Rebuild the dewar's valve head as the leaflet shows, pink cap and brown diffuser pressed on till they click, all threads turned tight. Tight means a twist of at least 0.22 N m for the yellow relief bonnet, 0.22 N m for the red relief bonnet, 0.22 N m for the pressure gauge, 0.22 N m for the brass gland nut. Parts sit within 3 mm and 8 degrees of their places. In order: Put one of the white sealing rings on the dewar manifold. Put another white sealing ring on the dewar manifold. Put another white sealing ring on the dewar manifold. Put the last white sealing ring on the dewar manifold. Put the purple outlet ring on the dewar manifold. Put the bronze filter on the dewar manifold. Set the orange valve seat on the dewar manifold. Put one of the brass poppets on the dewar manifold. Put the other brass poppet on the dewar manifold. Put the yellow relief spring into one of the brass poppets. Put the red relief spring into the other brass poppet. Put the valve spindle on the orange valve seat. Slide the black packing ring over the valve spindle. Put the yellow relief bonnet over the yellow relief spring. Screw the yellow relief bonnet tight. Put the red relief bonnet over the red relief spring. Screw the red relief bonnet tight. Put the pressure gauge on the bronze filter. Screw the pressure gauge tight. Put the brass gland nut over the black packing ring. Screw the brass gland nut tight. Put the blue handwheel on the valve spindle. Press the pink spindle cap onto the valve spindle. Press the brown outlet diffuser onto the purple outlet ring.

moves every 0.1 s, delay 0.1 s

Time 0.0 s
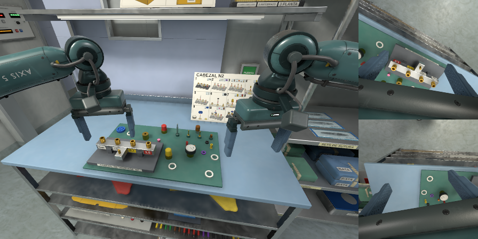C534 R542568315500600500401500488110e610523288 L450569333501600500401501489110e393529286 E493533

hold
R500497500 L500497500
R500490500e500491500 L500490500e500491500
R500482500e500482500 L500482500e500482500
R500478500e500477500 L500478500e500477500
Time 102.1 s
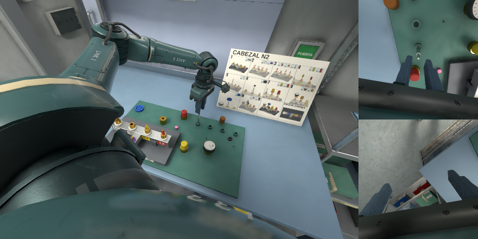C546 R595563245500600500432500574110e613519174 L522615375500600500437500423024e454538352 E547546

L500514499
L500522499
L500526500
L500526500
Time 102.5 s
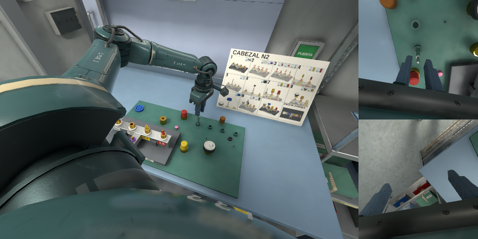C546 R595563245500600500432500574110e613519174 L522620375500600500437500423024e455540352 E547546

L500522500
L500516499
L499510500
L500504500
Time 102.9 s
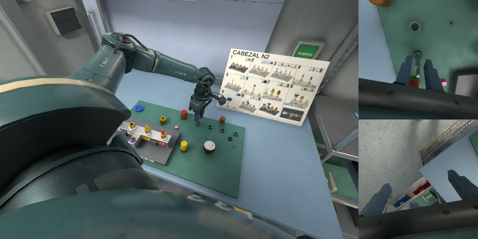C546 R595563245500600500432500574110e613519174 L522629375500600500437500423024e458544352 E547546

hold
hold
L500500500500500500482
hold
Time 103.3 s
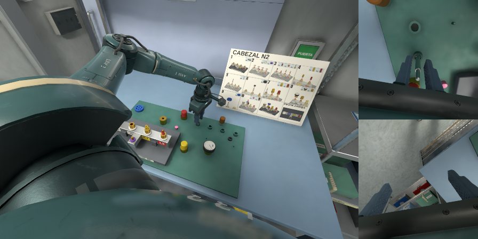C546 R595563245500600500432500574110e613519174 L522630375500600500437500423024e458544352 E547546

hold
hold
L500499500
L500492500
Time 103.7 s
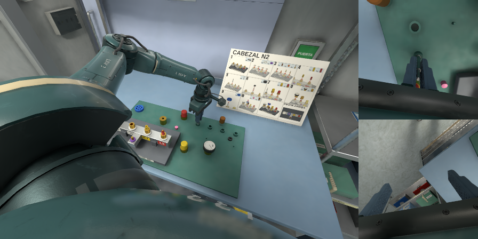C546 R595563245500600500432500574110e613519174 L522630375500600500437500423009e458544352 E547546

L497484499500500500497
L485478496
L470478492
L458480489
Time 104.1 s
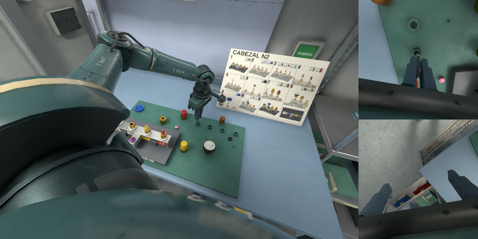C546 R595563245500600500432500574110e613519174 L519625374500600500437500423008e454542352 E547546

L451483487
L448485487
L448485486
L448485486
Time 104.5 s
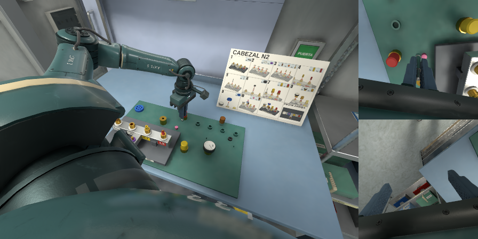C546 R595563245500600500432500574110e613519174 L500617369500600500437500423008e432539346 E547546

L448485486
L447485486
L448485486e458510459
L448486486e462513457
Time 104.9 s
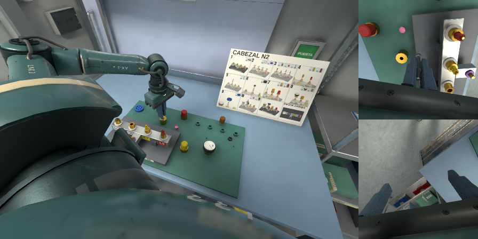C546 R595563245500600500432500574110e613519174 L478611363501600500436501423008e411541333 E547546

L450487486
L454488487499499501500
L461491490
L474499494
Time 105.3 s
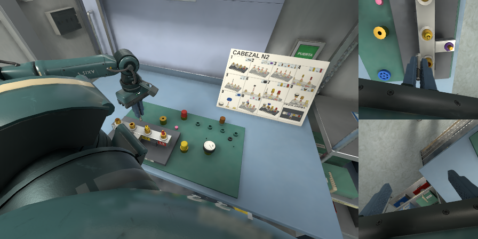C546 R595563245500600500432500574110e613519174 L457606358500600500437501423008e396546314 E547546

L486505497
L495506498
hold
L500500500
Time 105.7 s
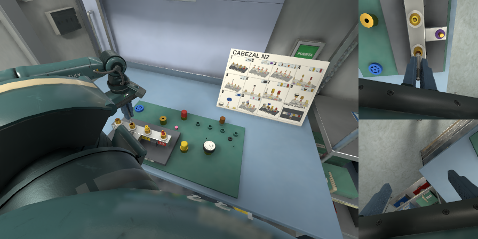C546 R595563245500600500432500574110e613519174 L450606356500600500437500422008e393546308 E547546

hold
L500500501
L500504500e500503500
L500507500e500503500
L500509500e500502500
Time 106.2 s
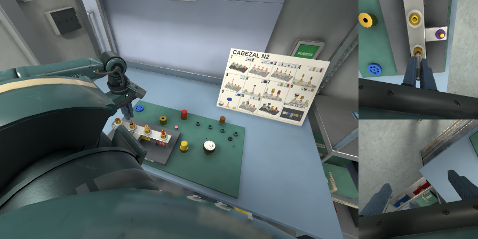C546 R595563245500600500432500574110e613518174 L450607356500600500437500422008e393546308 E547546

L501509500
L501509500
L500506500
L500503500
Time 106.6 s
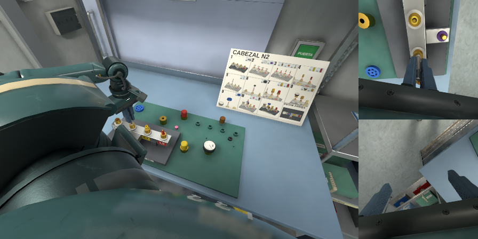C546 R595563245500600500432500574110e613518174 L450611356500600500437500422008e393546308 E547546

L500501500
hold
hold
L500500500500500500510
hold
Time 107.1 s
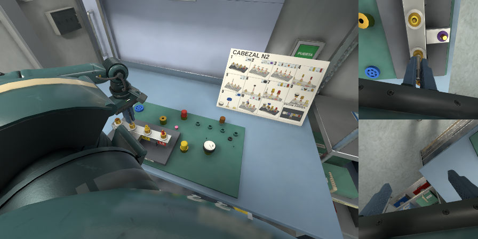C546 R595563245500600500432500574110e613518174 L450612356500600500437500422008e393546309 E547546

hold
hold
L500495500
L500487500
